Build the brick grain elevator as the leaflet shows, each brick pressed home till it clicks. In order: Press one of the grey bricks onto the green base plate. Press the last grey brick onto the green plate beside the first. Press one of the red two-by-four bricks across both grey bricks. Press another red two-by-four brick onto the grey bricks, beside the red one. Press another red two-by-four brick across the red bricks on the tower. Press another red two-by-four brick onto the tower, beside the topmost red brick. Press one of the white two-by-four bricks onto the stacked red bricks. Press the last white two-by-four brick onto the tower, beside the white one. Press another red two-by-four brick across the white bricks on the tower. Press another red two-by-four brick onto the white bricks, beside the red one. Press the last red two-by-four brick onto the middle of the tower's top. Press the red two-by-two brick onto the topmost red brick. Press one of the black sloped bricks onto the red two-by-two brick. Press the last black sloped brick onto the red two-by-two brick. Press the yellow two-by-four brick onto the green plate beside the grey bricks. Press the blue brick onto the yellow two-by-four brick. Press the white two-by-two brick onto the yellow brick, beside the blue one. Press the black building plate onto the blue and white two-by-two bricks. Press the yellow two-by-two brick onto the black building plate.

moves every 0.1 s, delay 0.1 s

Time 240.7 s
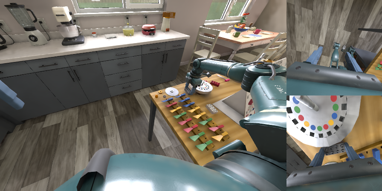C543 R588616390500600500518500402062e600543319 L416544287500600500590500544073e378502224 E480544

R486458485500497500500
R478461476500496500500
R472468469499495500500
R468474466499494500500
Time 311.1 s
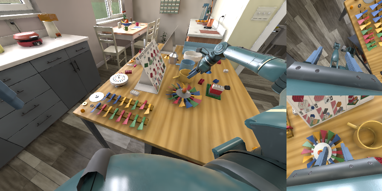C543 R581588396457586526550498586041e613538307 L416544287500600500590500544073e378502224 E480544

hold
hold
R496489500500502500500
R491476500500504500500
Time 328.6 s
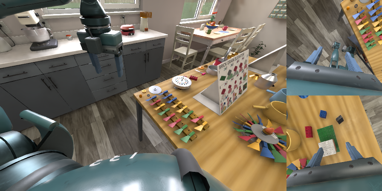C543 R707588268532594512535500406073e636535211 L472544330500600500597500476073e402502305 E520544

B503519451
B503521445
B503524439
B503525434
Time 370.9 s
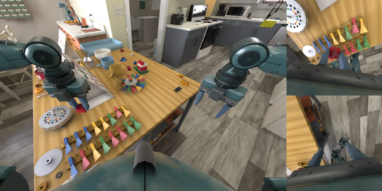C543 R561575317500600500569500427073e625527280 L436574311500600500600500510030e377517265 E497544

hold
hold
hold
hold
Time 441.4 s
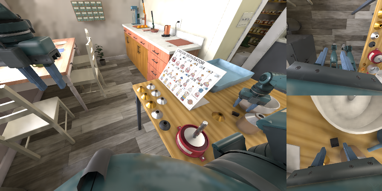C543 R655617348500600500580500439056e628539282 L434544310501600500598499520041e388500252 E480544

hold
hold
R499511498500501500500
R498521496
R498526496
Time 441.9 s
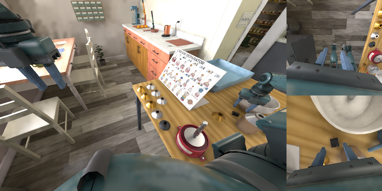C543 R655618348500600501580500439056e628539283 L434544310501600500598499520041e388500252 E480544

R499525497
R500520499500501500500
R500514500
R500508500
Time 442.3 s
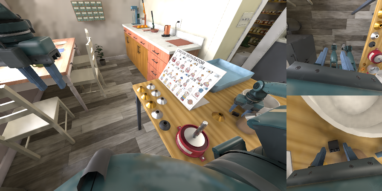C543 R654628347500600500579500439056e626540286 L434544310501600500598499520041e388500252 E480544

hold
hold
R499500500500500500460
R499500500500500500460
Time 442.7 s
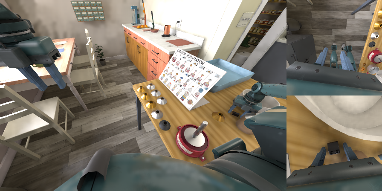C543 R654631347500600500578500438056e625540288 L434544310501600500598499520041e388500252 E480544

R500500500500500500460
R501500500500500500460
R500500500500500500462
hold
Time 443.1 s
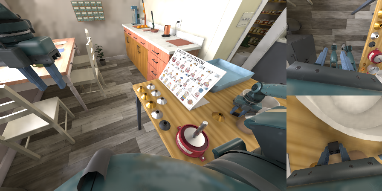C543 R654631347500600500578500438031e626540288 L434544310501600500598499520041e388500252 E480544

hold
hold
R500488500
R500474500
R500464501
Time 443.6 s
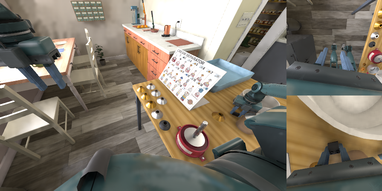C543 R654630347500600500579500438031e626540286 L434544310501600500598499520041e388500252 E480544

R499458501
R494453500499499501500
R486450498
R473455496500500500500
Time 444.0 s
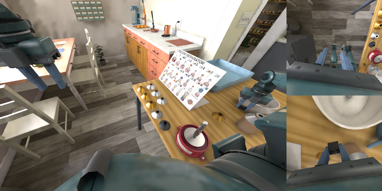C543 R653615347500600501579500438031e629539278 L434544310501600500598499520041e388500252 E480544

R461463494
R451473493
R446480493
R444484493
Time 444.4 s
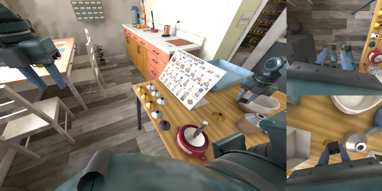C543 R638596345500600501579500438031e631539270 L434544310501600500598499520041e388500252 E480544

R444485492499500501500
R443485492e499502503
R443484492e499501507
R444484493e498499512
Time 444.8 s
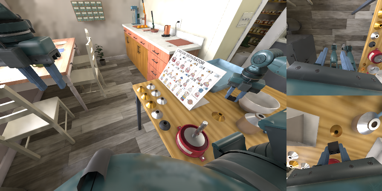C543 R616589342501600501579500438031e631539268 L434544310501600500598500520041e388500252 E480544

R444484492e496498517
R444484492
R445484492
R446484492
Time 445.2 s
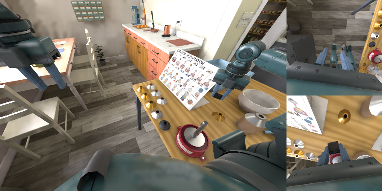C543 R592582339500600501579500438031e630538275 L434544310501600500598500520041e388500252 E480544

R446484493
R446484493
R445484492
R445486492
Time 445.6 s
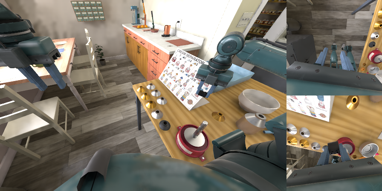C543 R572576336500600500579500438031e625535288 L434544310501600500598500520041e388500252 E480544

R445489492e473486540
R448492493
R453495494
R463498495
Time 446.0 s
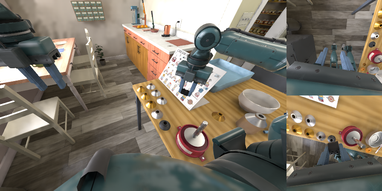C543 R547570332500600500579500438031e615530305 L434544310501600500598500520041e389500252 E480544

R474499496
R483500497
R490500499
R495500500
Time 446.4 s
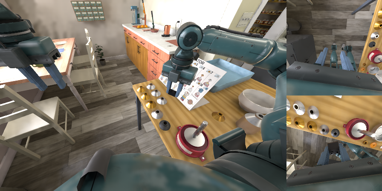C543 R534569330500600500579500438031e606528313 L434544310501600500598500520041e389500252 E480544

hold
hold
hold
E508500
E531500
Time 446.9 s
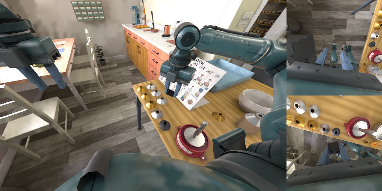C543 R533569330500600500579500438031e605527314 L434544310501600500598499520041e388500252 E480544

E564500
E596500
E616500
E618500
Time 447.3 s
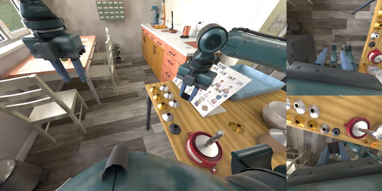C543 R553569322500600500564500423031e620528291 L452544323501600500600499499041e395500275 E492544

E600500
E567500
hold
hold
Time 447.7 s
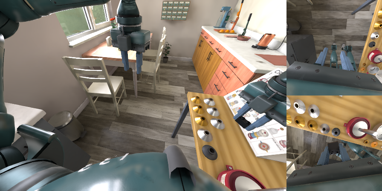C543 R587569292500600500525500403031e634528235 L496544336500600499590499456041e424500317 E517544

hold
hold
hold
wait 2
B494501494
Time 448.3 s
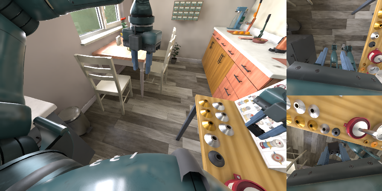C543 R590569288500600500521500402031e634528229 L501544336500600499588499452041e429500321 E520544

B483504481
B470508465
B458512451
B448515440
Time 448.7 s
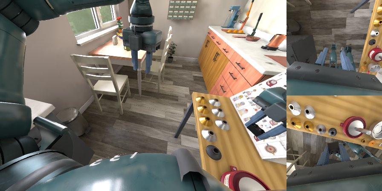C544 R590569288500600500521500402031e634527228 L501544336500600499588499452041e429500320 E520544

B441517432
B438518428
B440517429
B444516434
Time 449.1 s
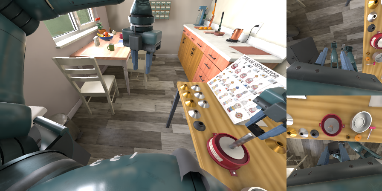C543 R590569288500600500521500402031e634528229 L501544336500600499588500452041e429500321 E520544

B451514443
B461511454
B473507468
B487504484
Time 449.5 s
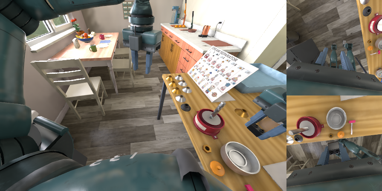C543 R590569288500600501521501402031e635528229 L501544336500600500588500452041e429500322 E520544

B493499496
B487492501
B474484501
B461477500
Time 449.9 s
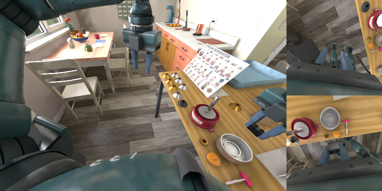C544 R590569287500600500521500402031e634527228 L501544336500600499588499452041e429500320 E520544

B453472500
B447469501
B446468501
B448470500
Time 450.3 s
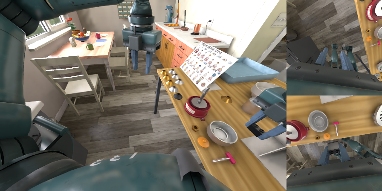C543 R590569288500600500521500402031e635528225 L501544336500600499588499452041e429500318 E520544

B454473500
B463478500
B474485500
B486493500
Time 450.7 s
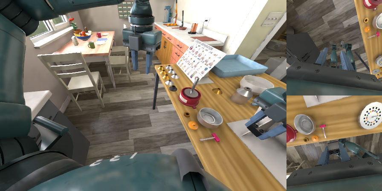C543 R590569288500600501521501402031e634528229 L501544336500600500588500452041e429500321 E520544

B494497500
B492496500
B484492500
B473487500
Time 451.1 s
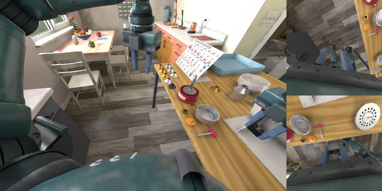C544 R590569287500600500521500402031e634527228 L501544336500600499588499452041e429500320 E520544

B464482500
B457478501
B451475501
B445472500
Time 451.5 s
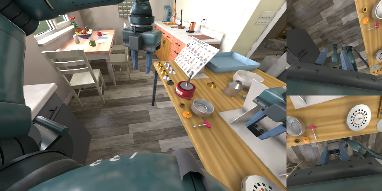C544 R590569288500600500521500402031e634527229 L501544336500600499588499452041e429500321 E520544

B441470500
B438469500
B437469500
B437469500
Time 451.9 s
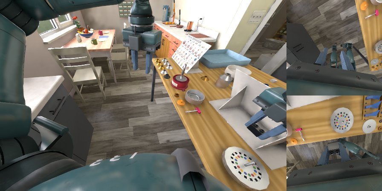C543 R590569288500600500521500402031e634528229 L501544336500600499588499452041e429500321 E520544

R500500500 B438469501
B440470501
B444472500
B449474500
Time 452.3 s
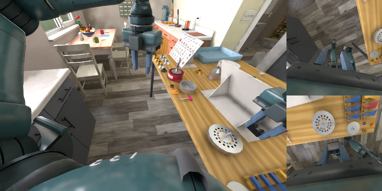C543 R590569288500600500521500402031e634528229 L501544336500600500588500452041e429500321 E520544

B455477500
B462481500
B470485500
B478489500
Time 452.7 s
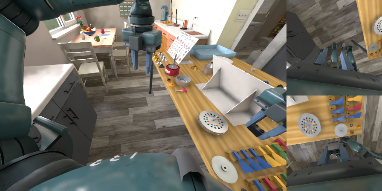C543 R590569288500600500521501402031e634528227 L501544336500600500588500452041e429500319 E520544

B487494500
B494497499
B493494495
B485487489
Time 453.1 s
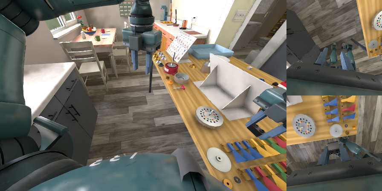C543 R590569288500600501521501402031e634528229 L501544336500600500588500452041e429500321 E520544

B475479482
B467473477
B462469474
B461469473
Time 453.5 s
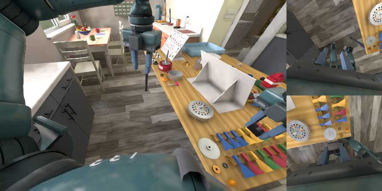C543 R590569288500600500521500402031e634527229 L501544336500600499588499452041e429500321 E520544

B463471475
B469475479
B477481484
B488489490
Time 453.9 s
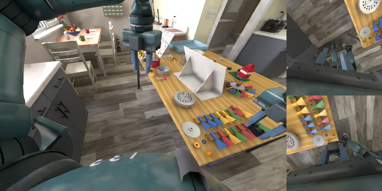C543 R590569288500600501521501402031e634528229 L501544336500600500588500452041e429500321 E520544

B496496494
B499496490
B498492478
B495485463
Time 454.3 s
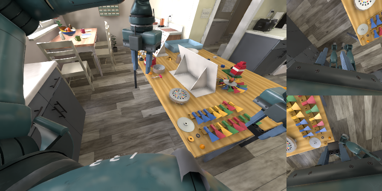C544 R590569287500600500521500402031e635527228 L501544336500600499588499452041e429500321 E520544

B493479451
B491475441
B490472432
B489470426
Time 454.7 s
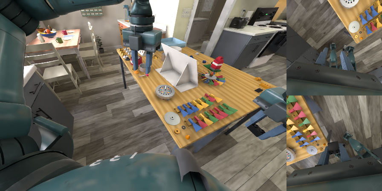C544 R590569288500600500521500402031e634527228 L501544336500600499588499452041e429500321 E520544

B488469423
B488469422
B488469423
B489470427
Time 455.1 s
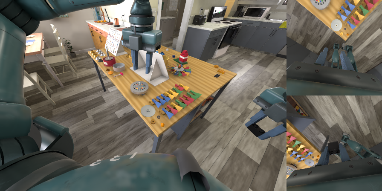C544 R590569288500600500521500402031e634528229 L501544336500600499588500452041e429500321 E520544

B490472432
B492476440
B493480450
B495485463
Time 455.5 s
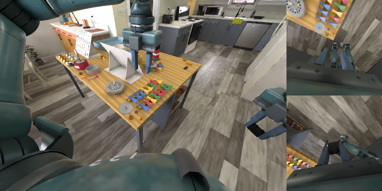C543 R590569288500600500521501402031e635528225 L501544336500600499588500452041e432500322 E520544

B497490475
B499495488
B501496496
B505492496
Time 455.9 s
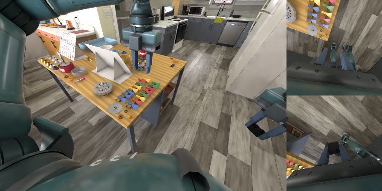C543 R590569288500600501521501402031e634528229 L501544336500600500588500452041e429500321 E520544

B511485492
B516478488
B519472485
B521468483
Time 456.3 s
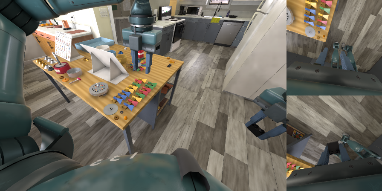C543 R590569288500600500521500402031e636528229 L501544336501600500588499452041e431500322 E520544

B523465481
B524464481
B523465481
B521468483
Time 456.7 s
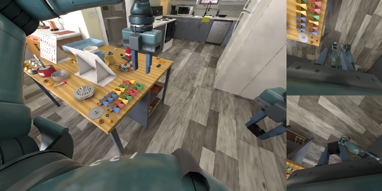C543 R590569288500600500521500402031e634528229 L501544336500600499588499452041e429500321 E520544

B519472485
B516476487
B512482490
B507490494
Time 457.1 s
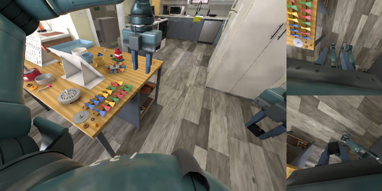C543 R590569288500600500521500402031e634528229 L501544336500600499588500452041e429500321 E520544

hold
hold
hold
hold
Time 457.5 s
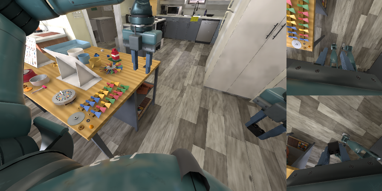C543 R590569288500600500521500402031e634528229 L501544336500600499588500452041e429500321 E520544

hold
hold
hold
B501500500
B503498501
